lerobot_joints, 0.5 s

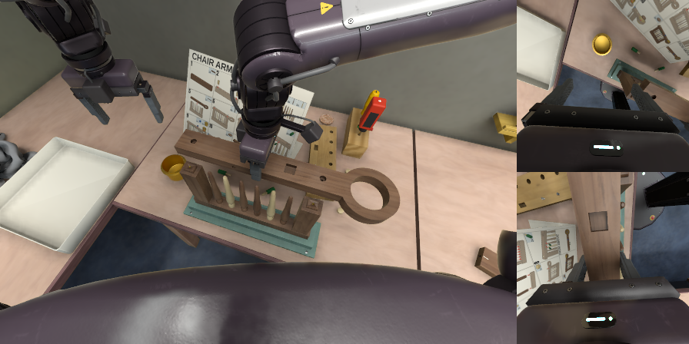R joints 121 18 -108 114 -71 24 -63, 390 -19 277, 0 0 -100, -93 36 0, 56. L joints 138 42 -133 102 -77 31 140, 488 264 333, 0 0 -100, 0 -100 0, 110. Torso joints 808. Base. Camera 125 -2 683, 51 -2 -86, -4 -100 0
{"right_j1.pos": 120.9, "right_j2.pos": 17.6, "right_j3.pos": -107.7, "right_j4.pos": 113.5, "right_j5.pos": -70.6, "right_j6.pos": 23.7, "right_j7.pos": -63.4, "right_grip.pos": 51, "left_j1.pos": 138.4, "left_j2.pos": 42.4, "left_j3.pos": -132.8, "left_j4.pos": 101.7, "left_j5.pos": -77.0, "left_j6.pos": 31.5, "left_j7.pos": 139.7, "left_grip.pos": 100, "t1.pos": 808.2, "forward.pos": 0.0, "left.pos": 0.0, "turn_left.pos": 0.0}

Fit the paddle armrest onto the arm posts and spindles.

{"right_j1.pos": 117.8, "right_j2.pos": 14.6, "right_j3.pos": -106.7, "right_j4.pos": 118.4, "right_j5.pos": -69.2, "right_j6.pos": 19.3, "right_j7.pos": -55.7, "right_grip.pos": 42, "left_j1.pos": 138.2, "left_j2.pos": 42.3, "left_j3.pos": -132.8, "left_j4.pos": 101.6, "left_j5.pos": -76.8, "left_j6.pos": 31.4, "left_j7.pos": 139.7, "left_grip.pos": 100, "t1.pos": 808.9, "forward.pos": 0.1, "left.pos": 0.1, "turn_left.pos": 0.0}
